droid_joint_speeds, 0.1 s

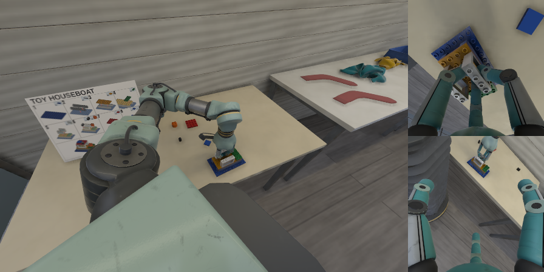R joints 47 58 -22 118 -89 100 -157, 384 -189 275, -4 83 -56, 100 3 -2, 142, tips 0 -82 147, 71 41 147, -71 41 147. L joints 64 59 -75 131 -144 114 105, 370 264 52, 3 1 -100, 29 96 2, 0, tips 0 9 146, 6 -3 145, -4 -3 146. Torso joints 282. Base. Camera 74 57 575, 44 49 -75, 75 -67 0

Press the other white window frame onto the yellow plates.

[0.00, 0.00, 0.00, 0.00, 0.00, 0.00, 0.00, 0.00, 0.000, 0.000, 0.000, 0.000, 0.000, 0.000, 0.000, 0.000, 0.000, 0.07, 0.00, 0.02, 0.03, 0.04, 0.07, -0.01, 0.84, 0.000, 0.000, 0.000, 0.000, 0.000, 0.000, 0.000, 0.000, 0.000, 0.000, 0.000, 0.000, 0.00]
